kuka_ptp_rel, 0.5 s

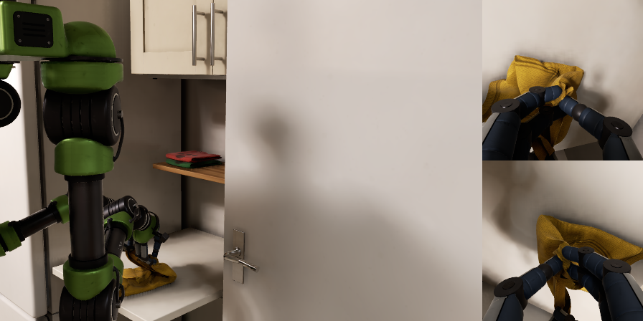R joints -45 -7 119 -30 -57 -140, 451 67 957, 34 20 -92, -91 -16 -37, 0, tips 0 -6 145, 12 7 145, -12 7 147. L joints -12 -24 134 -20 -51 -153, 445 180 965, 39 -4 -92, 91 17 37, 0, tips 0 4 143, 12 -9 145, -12 1 145. Torso joints 678. Camera -379 -1027 1492, 73 66 -17, 67 -74 2

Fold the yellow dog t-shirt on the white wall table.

R: PTP_REL {A1 -2.82, A2 -3.67, A3 -1.25, A4 -6.09, A5 4.89, A6 6.96}
L: PTP_REL {A1 -1.16, A2 -5.02, A3 -1.88, A4 -4.88, A5 8.43, A6 5.41}
